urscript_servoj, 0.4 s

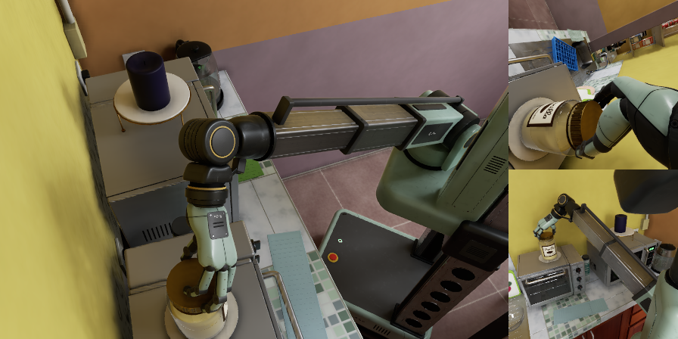R joints -60 116 198 214 37 -85 -91, 364 774 450, 27 44 -86, -85 53 1, 78, tips 15 1 125, 21 93 126, 4 95 125, -12 59 122. Torso joints 688. Camera 165 979 1098, 27 -55 -79, -89 -45 1
servoj([-1.0524, 2.0224, 0.198, 0.214, 0.6371, -1.4749, -1.5932])
rq_move(48)
set_thumb([0.015, 0.001, 0.125])
set_index([0.021, 0.093, 0.126])
set_middle([0.004, 0.095, 0.125])
set_ring([-0.012, 0.059, 0.122])
set_torso([0.688])

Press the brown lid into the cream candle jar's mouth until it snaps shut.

servoj([-1.0532, 2.0128, 0.197, 0.212, 0.6373, -1.4668, -1.5981])
rq_move(87)
set_thumb([0.018, 0.043, 0.120])
set_index([0.020, 0.067, 0.125])
set_middle([0.005, 0.078, 0.124])
set_ring([-0.012, 0.057, 0.121])
